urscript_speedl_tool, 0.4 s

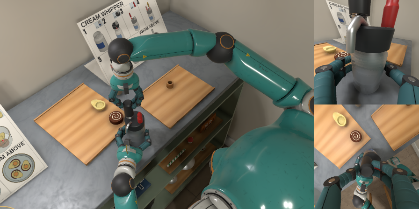R -105 757 612, -1 100 1, 98 1 19, 24, tips 0 -22 146, 12 19 147, -12 19 146. L -90 908 597, 10 19 98, 99 0 -10, 65, tips 0 44 145, 12 -38 146, -12 -38 146. Base. Camera 963, 0 78 63, 100 1 0

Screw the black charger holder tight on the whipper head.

speedl(in_tool([0.001, 0.000, 0.000, -0.01, 0.00, 2.20]), a=5) # right
rq_move(236) # right
set_thumb([0.000, 0.000, 0.000]) # right
set_index([0.000, 0.000, 0.000]) # right
set_middle([0.000, 0.000, 0.000]) # right
speedl(in_tool([0.000, 0.000, 0.000, 0.00, 0.00, 0.00]), a=5) # left
rq_move(154) # left
set_thumb([0.000, 0.000, 0.000]) # left
set_index([0.000, 0.000, 0.000]) # left
set_middle([0.000, 0.000, 0.000]) # left
set_base([0.000, 0.000, 0.000])
